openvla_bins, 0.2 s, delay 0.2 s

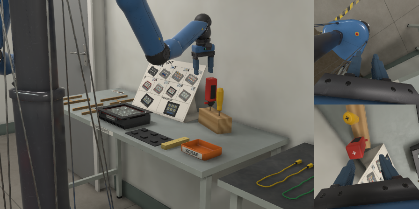R 213 -154 1758, 6 94 33, -94 16 -31, 62. L -514 36 1655, 0 97 25, 10 -25 96, 28. Base. Camera 557, 0 -97 -26

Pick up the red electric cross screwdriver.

133 126 126 128 131 128 167 128 128 128 128 128 128 77 128 128 128
